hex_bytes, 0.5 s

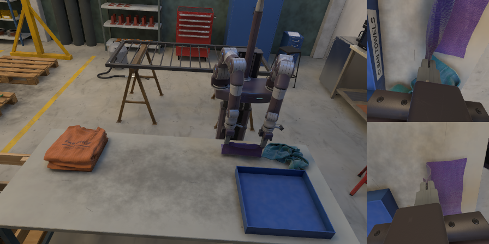R 328 1010 1204, 0 100 0, 2 0 100, 2. L 558 1011 1187, 0 100 0, 3 0 100, 2. Base. Camera 1952, 3 58 81, 100 -5 0

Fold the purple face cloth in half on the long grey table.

7FD82C826800800800FFF7FB82981F800800800FFF800800800
